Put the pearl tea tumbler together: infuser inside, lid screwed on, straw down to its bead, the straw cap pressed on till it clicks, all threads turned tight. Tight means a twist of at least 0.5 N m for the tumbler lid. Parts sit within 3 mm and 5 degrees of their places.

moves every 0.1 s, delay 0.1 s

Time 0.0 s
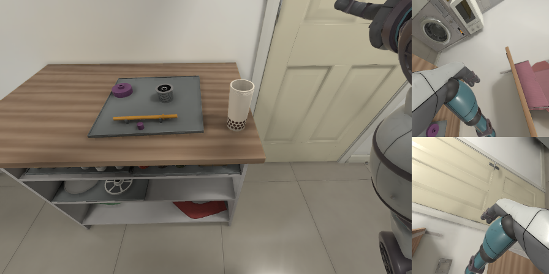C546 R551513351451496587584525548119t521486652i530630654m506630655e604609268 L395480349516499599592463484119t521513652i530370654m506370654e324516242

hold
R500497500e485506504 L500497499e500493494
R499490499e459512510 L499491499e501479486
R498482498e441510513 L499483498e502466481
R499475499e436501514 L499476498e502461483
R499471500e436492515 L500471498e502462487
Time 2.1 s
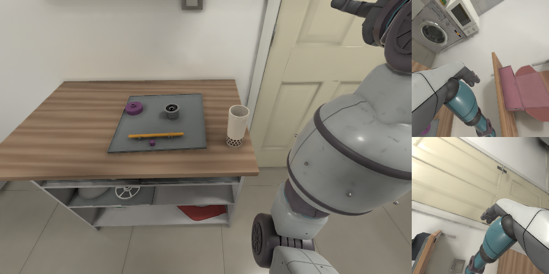C546 R552514357449495586583522551117t521489653i530627654m506627654e544625281 L398481355518499598590459484118t522511653i530373654m506373654e327505238

R488518504507488490500t500510501i500490500m500490500e545527465 L511511504495505485500t500490501i500510500m500510500
R486522504509486489500t500510500i500490500m500489500e558527457 L513513504494506483500t500490500i500510500m500511500
R485523503509486489500t500511500i500490500m500489500e568521453 L513512505494507482500t500489500i500510500m500511500
R484523502509486489500t500504500i500498500m500498500e566514454 L513513505494507482500t500489500i500510500m500511500
R484522503509486489500t500517501i500489501m500494500e552510460 L512513504494506482500t500496500i500503500m500502500
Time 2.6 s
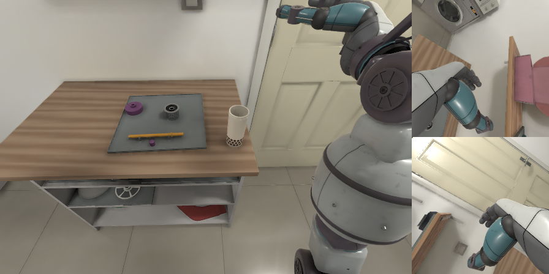C546 R543525359431496572572498569087t522504653i530612655m506612654e573636260 L405488357528502596571432480084t522494653i530390655m506390654e325513245

R484522504509485489500t500502500i500499500m500498500 L512514504494506482500t500484500i500510500m500505500
R484522504509485489500t500506500i500497500m500497500 L512514505493506482500t500499500i500501500m500502500
R484522504509486489500t501517498i500489499m500492499 L512514506493506482500t500498500i500502500m500502500
R485523504509486489500t500496499i500501499m500499500 L513513505494507482500t500504500m500502500
R486527504508485489500m500501500 L512513505494507482500
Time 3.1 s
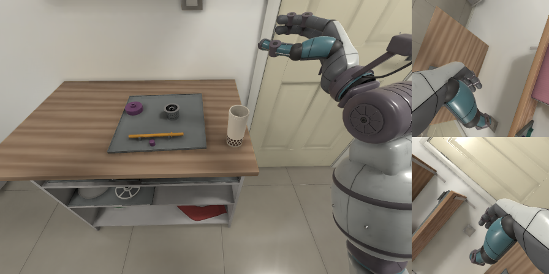C546 R534537360415503552550474583063t522520653i530602655m506606654e592636246 L412495360539501592543411483074t522488654i530395655m506393654e324519246

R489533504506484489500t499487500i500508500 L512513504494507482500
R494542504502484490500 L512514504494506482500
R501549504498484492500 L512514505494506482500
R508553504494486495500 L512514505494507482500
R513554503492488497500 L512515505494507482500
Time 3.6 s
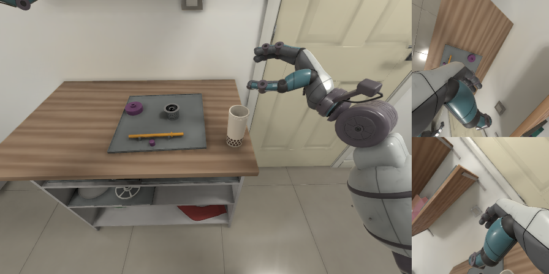C546 R531560361405516527521467592082t521507653i530610655m506609654e617624235 L419502362549496587509401490074t522489654i530395655m506395654e323522242

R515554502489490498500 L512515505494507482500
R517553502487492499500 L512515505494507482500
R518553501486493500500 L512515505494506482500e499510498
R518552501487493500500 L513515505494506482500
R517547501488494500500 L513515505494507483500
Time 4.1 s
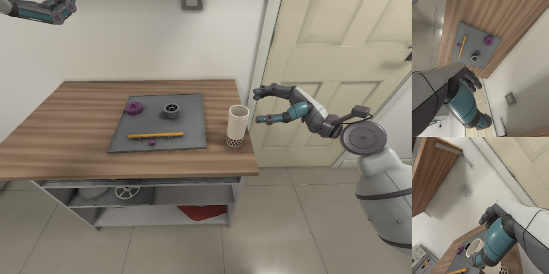C546 R539587361402520509506488599082t521507653i530610655m506609654e622623228 L426509365556487582476403502074t522489654i530395655m506395654e323526240

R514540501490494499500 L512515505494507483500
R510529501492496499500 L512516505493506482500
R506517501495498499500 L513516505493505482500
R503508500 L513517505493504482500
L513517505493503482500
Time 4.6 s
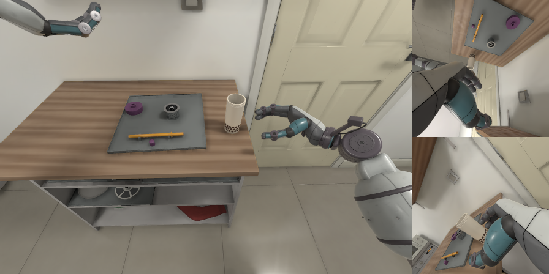C546 R544601361402521500500499600082t521507653i530610655m506609654e621623227 L433516367558479579447417516074t522489654i530395655m506395654e322531241

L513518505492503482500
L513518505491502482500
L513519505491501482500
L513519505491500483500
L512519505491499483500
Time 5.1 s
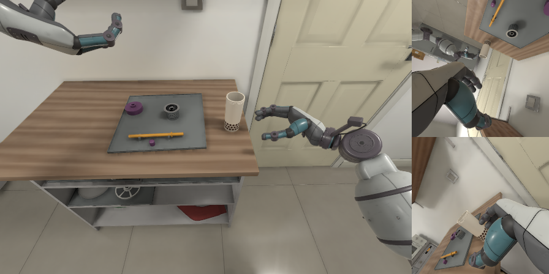C546 R544601361402522500500499600082t521507653i530610655m506609654e622623227 L440526370552473581424442529074t522489654i530395655m506395654e322537245

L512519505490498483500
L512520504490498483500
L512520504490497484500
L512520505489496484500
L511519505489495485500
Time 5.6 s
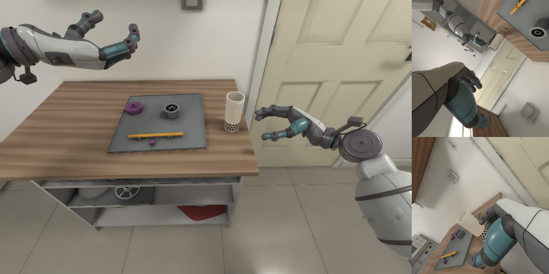C546 R544601361402522501500499600082t521507653i530610655m506609654e622623227 L445536373539475589409474533074t522489654i530395655m506395654e323546251

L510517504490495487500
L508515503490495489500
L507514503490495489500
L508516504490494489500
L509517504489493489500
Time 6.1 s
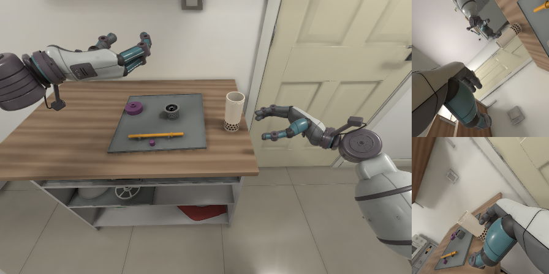C546 R544601361402522501500499600082t521507653i530610655m506609654e622623227 L449543375527484595404498527074t522489654i530395655m506395654e325556254

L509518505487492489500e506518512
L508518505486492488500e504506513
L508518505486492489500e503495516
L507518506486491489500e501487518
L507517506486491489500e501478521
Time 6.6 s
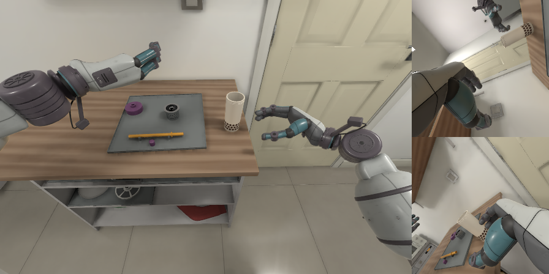C546 R544601361402522501500499600082t521507653i530610655m506609654e622623227 L453554379509506599403524508074t522489654i530395655m506395654e328562263

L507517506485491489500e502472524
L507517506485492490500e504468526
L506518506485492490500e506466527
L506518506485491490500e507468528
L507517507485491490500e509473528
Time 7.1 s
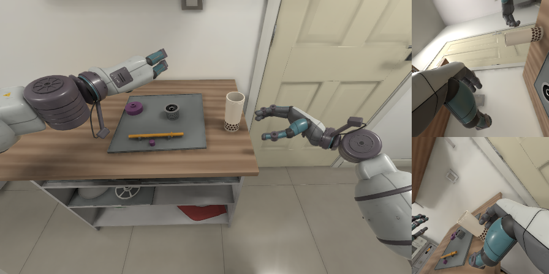C546 R544601361402521501500499600082t521507653i530610655m506609654e621623227 L455564381499529596409540487074t522489654i530395655m506395654e329550273

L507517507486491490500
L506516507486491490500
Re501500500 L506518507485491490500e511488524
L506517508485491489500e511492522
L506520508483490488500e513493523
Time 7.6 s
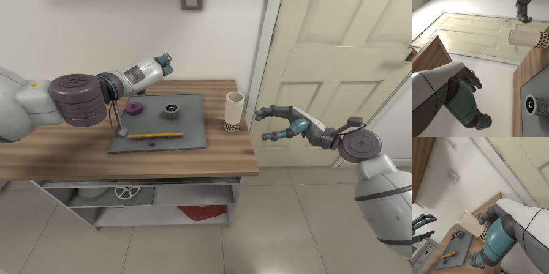C546 R544601361402522500500499600082t521507653i530610655m506609654e622623227 L458574385492555583422549460074t522489654i530395655m506395654e335538288

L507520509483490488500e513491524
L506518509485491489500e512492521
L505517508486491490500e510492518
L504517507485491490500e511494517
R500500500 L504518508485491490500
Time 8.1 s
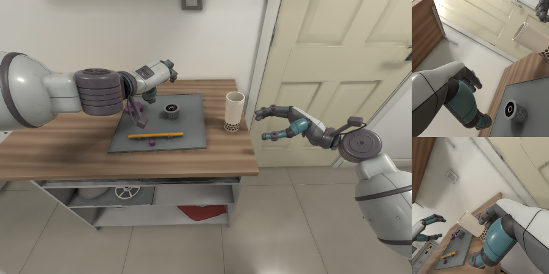C546 R544601361402522501500499600082t521507653i530610655m506609654e622623227 L461585388493578563442548435074t522489654i530395655m506395654e341534299

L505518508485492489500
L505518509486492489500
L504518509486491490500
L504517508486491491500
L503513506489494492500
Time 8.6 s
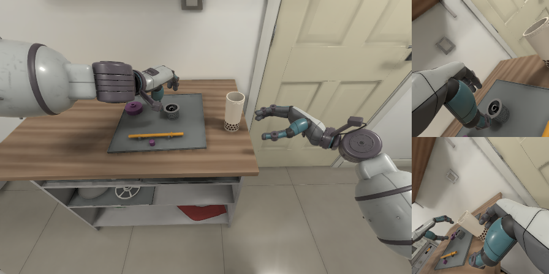C546 R544601361402522501500499600082t521507653i530610655m506609654e622623227 L464595392501592540461537416074t522489654i530395655m506395654e347532306

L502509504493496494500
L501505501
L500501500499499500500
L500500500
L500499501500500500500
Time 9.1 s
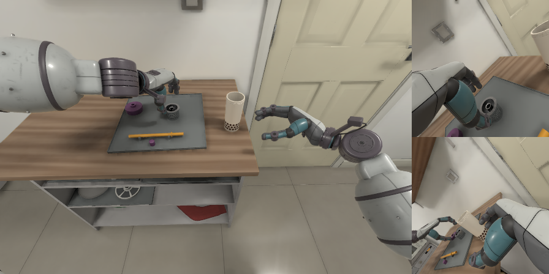C546 R544601361402522501500499600082t521507653i530610655m506609654e622623227 L465598392505594533467533412074t522489654i530395655m506395654e348532307

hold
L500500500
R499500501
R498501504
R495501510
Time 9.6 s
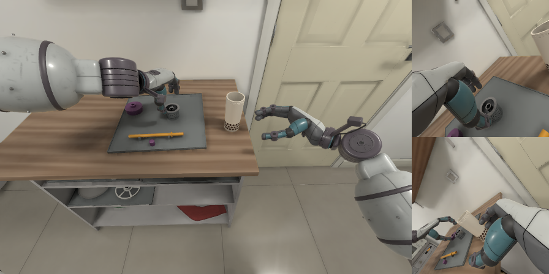C546 R543601362402522501500499600082t521507653i530610655m506609654e621623228 L465598393505594533467533412074t522489654i530395655m506395654e348532307

R489503519 L500502501498500500500
R483504528 L500504503495500501500e504493504
R479505534500499500500 L501509505491500501500
R478505536 L502512506487501502500
R473506528 L502514507484501502500
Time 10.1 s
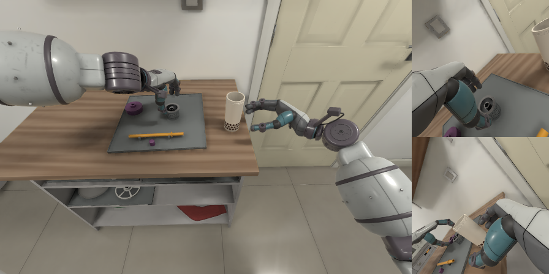C546 R536602374402521499499499600082t521507653i530610655m506609654e615624238 L465600393504597525466524409074t522489654i530395655m506395654e349530309

R468507518t500504500i500499500m500498500 L502513508484500502500
R464508507t500507500i500495500m500495500e487504511 L502513506487500502500
R463508502e488504507 L502511504490500501500
R464507500t500505500i500495500m500495500 L501510502494500501500
R467507500t500504500i500495500m500495500 L500508501
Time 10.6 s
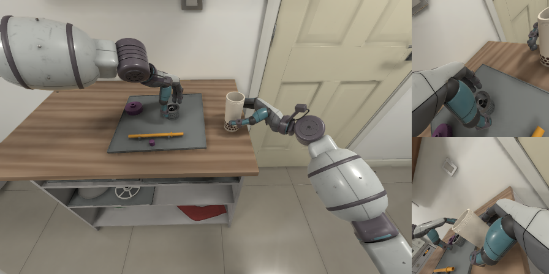C546 R517607381402521499499499600071t521513653i530605655m506604654e605626249 L466608396500600501465501406074t522489654i530395655m506395654e357527317

R475505499t500504500i500495500m500495500 L500506500
R484503499t500504500i500495500m500495500
R493502500t500503500i500495500m500495500
Rt500504500i500495500m500495500 L500500499
Ri500495500m500495500
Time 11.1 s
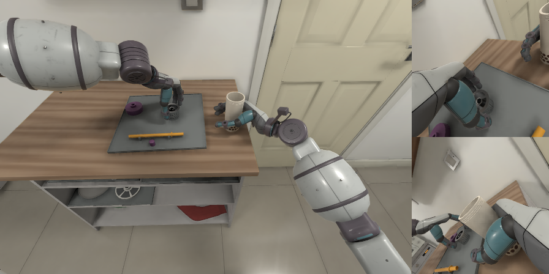C546 R509609381402521500499499600058t521519653i530597655m506596654e602628250 L466609396500600501465501406074t522489654i530395655m506395654e357527317

Rt500504500i500495500m500495500
Rt500504500i500495500m500495500
Rt500504500i500495500m500495500
Rt500504500i500495500m500495500
Rt500504500i500495500m500495500
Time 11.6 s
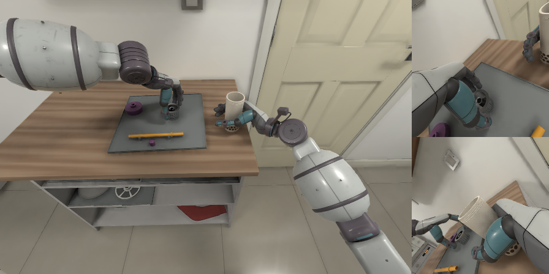C546 R509609381402521500499499600046t521524653i530590655m506589654e602628250 L466610396500600501465501406074t522489654i530395655m506395654e357527317

Rt500504500i500494500m500495500
Rt500504500i500494500m500495500
Rt500504500i500494500m500495500
Rt500504500i500494500m500495500 Lm500501500
Rt500505500i500494500m500495500 L500502500t500497500i500504500m500505500
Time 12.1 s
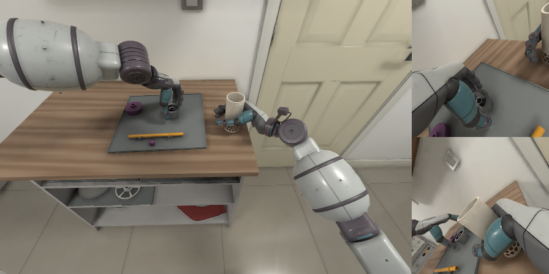C546 R509609381402521500499499600030t522530653i530580655m506581654e602628250 L466610396500600501465501406074t522489654i530395655m506395655e357527317

Rt500505500i500494500m500495500 L500504500t500496500
Rt500501500i500499500m500495500 L500504500i500504500m500505500
Rt500499500m500495500 Lt500497500i500505500m500505500
Rm500495500 Lt500497500i500505500m500505500
Rm500495500 L500500500t500497500i500505500m500505500
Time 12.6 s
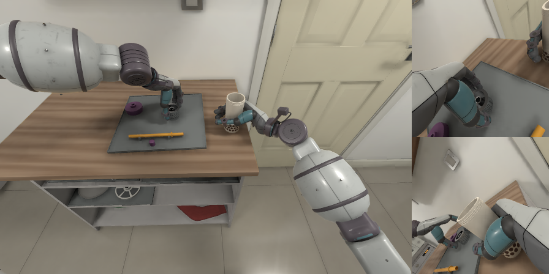C546 R509609380402521500499499600024t521531653i530578655m506573654e602628250 L466611395500600501465501406062t522485654i530402655m506403655e357528317

Rm500495500 Lt500496500i500505500m500505500
Rm500495500 Lt500496500i500505500m500505500
Rm500495500 Lt500496500i500506500m500505500
Rt500507499i500496499m500499499 Lt499495500i500506500m500505500
Rt502521495i500487496m500496497 Lt499495500i500506500m500505500
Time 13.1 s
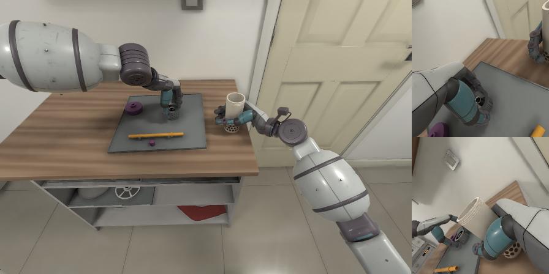C546 R509609381402521500499499600020t521531653i530578655m506566655e602628250 L466611396500600501465501406050t522480654i530409655m506410655e357528317

Rt503534489i500479492m500493495 Lt500500499i500506500m500505500
Rt504534487i499478491m500491495 Lt500497499i500503499m500501499
Rt503529489 Lt501491499i500505499m500501499
R500500500t503526491i500486495 Lt501484498i500506498m500502499
Lt501484498i500508498m500504499
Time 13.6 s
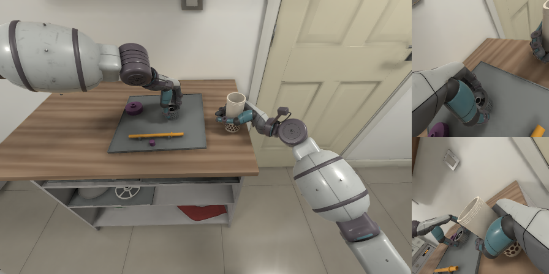C546 R509608380402521500500499600000t521543650i529567650m506557649e602628250 L466611396500600501465501406044t521477653i530412655m506412654e357528318

Rt504526490 Lt501485498i500510498m500506499
L500496500i500511498
L500490500e499493498
L501478500
L504467499
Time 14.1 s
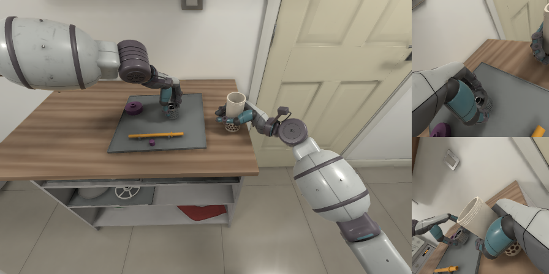C546 R509608380402522500500500600000t521543650i531567651m506557648e602628250 L466606395500600501465501406043t521476653i530413655m506412655e357525317

L515461496
L528461493e513482510
L538463491e521478516
L543465491e527476519
Rt506527490i498488496 L544468490e529476519
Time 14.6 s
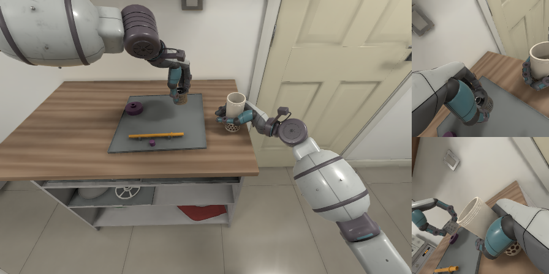C546 R509608381402521500499499600000t520543650i531566651m506557648e602628250 L480587392500600501465501406043t521476653i530413655m506413655e364517322

L544467490e532477519
L545472489e534478519
L548479489e538480520
L549487488e539481519
L549494488e541486519
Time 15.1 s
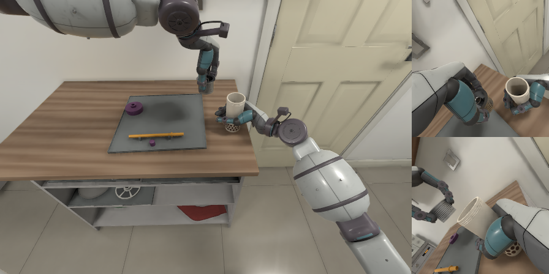C546 R509608380402521500499499600000t521543650i529567651m506557648e602628250 L504575386500600500465500406043t521476653i530413655m506413655e383506332

L546498489e538489517
L541502490e536492515
L531502493e528495511
L520502495e518498507
L509500498e508499503
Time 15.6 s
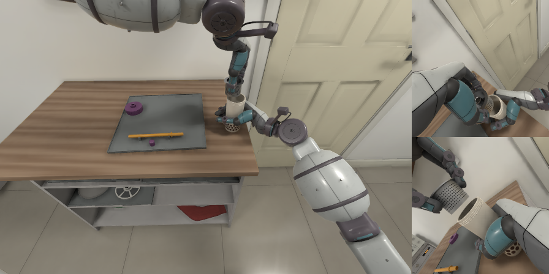C546 R509608380402521500499499600000t521543650i529567651m506557648e602628250 L523575381500600500465500406043t521476653i530413655m506413655e400502339

Le501498500
L500500500
hold
hold
hold
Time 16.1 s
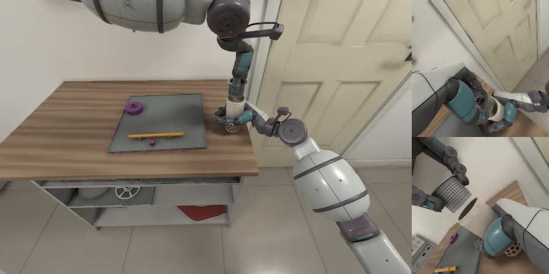C546 R509608380402521500499499600000t521543650i529567651m506557648e602628250 L524575381500600500465500406043t521476653i530413655m506413655e401501339

L500501498502500499500
L500503496504500499500
L501506495506500500500
L501507495506500500500
L501510496504500500500
